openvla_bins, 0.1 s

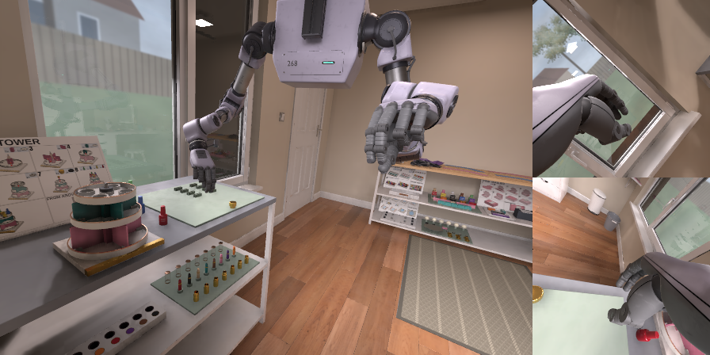R -219 34 908, -8 97 24, 52 25 -82, 42, tips 15 19 124, 23 75 125, 5 75 125, -11 40 66, -27 38 59. L 182 -27 393, -39 88 -26, 65 46 61, 15, tips 15 -32 124, 22 -62 125, 5 -62 125, -11 -40 66, -27 -38 60. Base. Camera 390, 8 -97 -24

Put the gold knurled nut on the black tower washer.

138 132 141 128 115 124 109 128 128 128 128 128 128 128 128 128 128 128 128 128 128 128 128 128 128 128 128 128 41 128 128 128 128 128 128 128 128 128 128 128 128 128 128 128 128 128 128
